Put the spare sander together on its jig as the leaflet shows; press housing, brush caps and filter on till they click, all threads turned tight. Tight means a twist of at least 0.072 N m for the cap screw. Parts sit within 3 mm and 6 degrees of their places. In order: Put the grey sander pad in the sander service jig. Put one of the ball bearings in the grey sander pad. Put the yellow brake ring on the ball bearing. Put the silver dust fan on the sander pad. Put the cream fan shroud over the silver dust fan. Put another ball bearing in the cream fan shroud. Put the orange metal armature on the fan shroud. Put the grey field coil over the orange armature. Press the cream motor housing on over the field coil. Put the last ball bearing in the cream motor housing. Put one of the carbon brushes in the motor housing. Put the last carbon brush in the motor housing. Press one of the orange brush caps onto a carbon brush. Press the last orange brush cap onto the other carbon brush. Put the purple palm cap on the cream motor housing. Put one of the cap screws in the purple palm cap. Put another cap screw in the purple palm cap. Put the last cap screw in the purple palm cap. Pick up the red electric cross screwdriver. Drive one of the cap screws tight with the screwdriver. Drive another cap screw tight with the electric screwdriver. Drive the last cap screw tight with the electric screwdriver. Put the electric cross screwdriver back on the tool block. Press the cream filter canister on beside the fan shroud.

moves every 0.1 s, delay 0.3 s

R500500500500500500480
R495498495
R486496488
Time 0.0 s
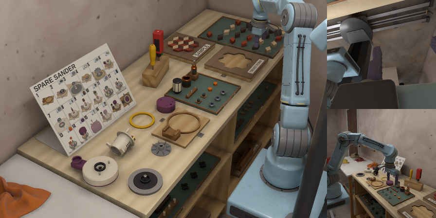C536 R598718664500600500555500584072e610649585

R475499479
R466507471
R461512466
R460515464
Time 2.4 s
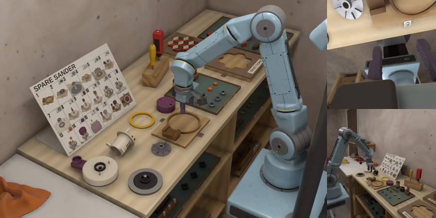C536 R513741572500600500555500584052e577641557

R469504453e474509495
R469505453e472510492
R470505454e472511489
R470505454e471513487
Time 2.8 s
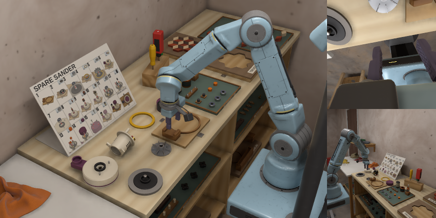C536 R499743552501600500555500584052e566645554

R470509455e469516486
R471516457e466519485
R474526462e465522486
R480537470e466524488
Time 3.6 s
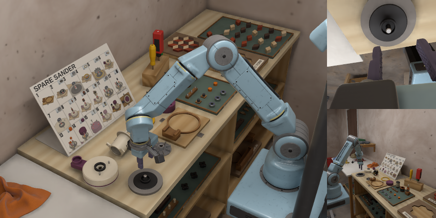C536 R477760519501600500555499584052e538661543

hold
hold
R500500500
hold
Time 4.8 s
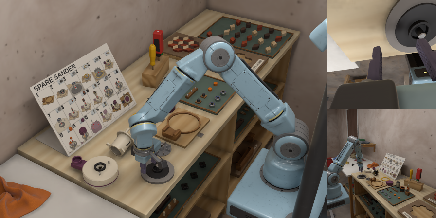C536 R483763526500600500555500584052e541658547

hold
R501500501
hold
R500501500
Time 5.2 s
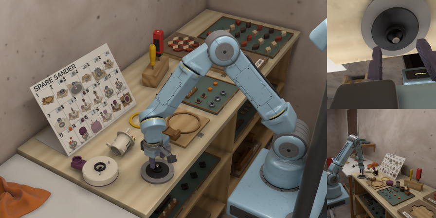C536 R488765531500600500555500584052e543657550

R500507501
R500514502
R500518502
R500519501
R501513501
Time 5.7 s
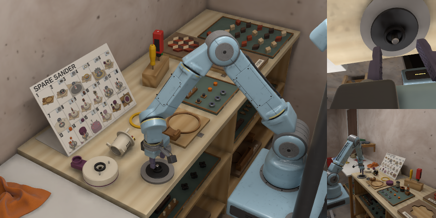C536 R488768532500600500555500584052e541658550

R502505502
hold
R500500501
hold
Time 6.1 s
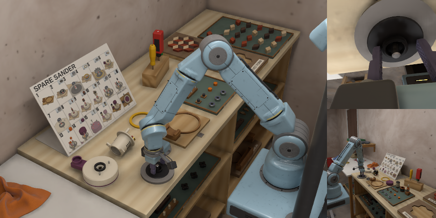C536 R488774532500600500555500584052e539661550

hold
R500500500500500500460
R500500500500500500460
R500500500500500500460
R500500500500500500460
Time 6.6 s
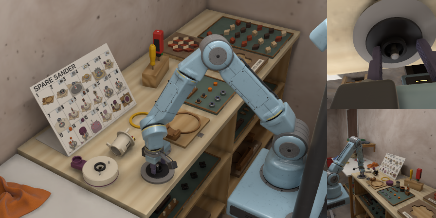C536 R489774533500600500555500584052e539661550

R500500500500500500490
R500500500500500500490
R500496501500500500490
R502485504
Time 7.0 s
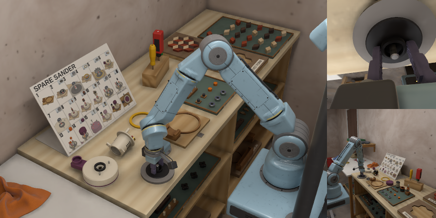C536 R489774533500600500555500584037e539661550

R505476513
R511473529e526484518
R516476542e530485524
R519482549
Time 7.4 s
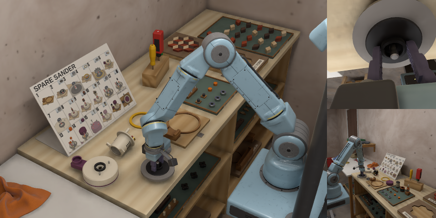C536 R490768535500600500555500584037e543657551

R520488550
R520492551
R520492553
R520493552
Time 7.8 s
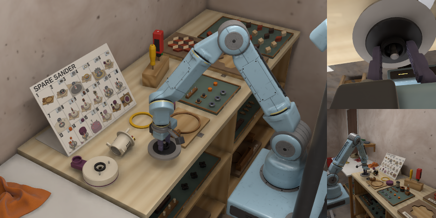C536 R498760555500600500555500584037e555652561

R520493552
R520494551
R519500550
R518511548e511509526
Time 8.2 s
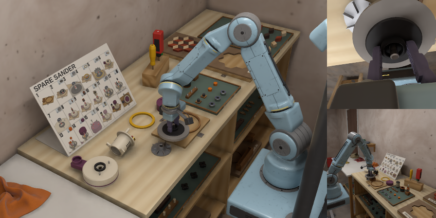C536 R506757578500600500555500584037e565650569

R515520540
R509525524
R504522511
R501512503
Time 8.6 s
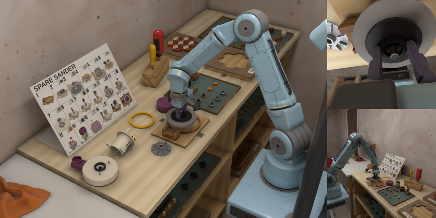C536 R514761598500600499555501584037e570653580

hold
hold
hold
R500500500
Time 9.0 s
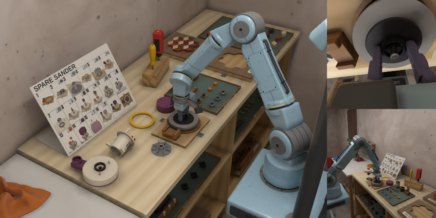C536 R515767601500600500555500584037e568656583

R500501500
R501502500
R501504500
R500505500
R500505500
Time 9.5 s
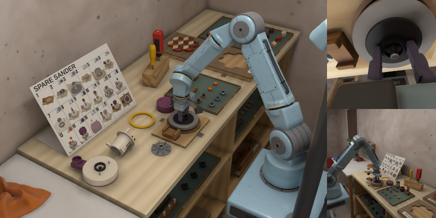C536 R516768600500600500555500584037e568656583

R500505500
R500505500
R500505500
R499505500
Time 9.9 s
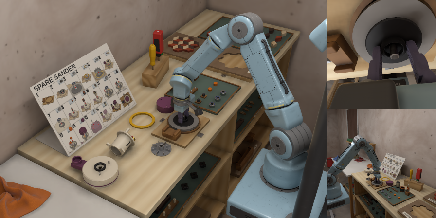C536 R516770601500600500555500584037e567657584

R500502500
hold
hold
R500500500
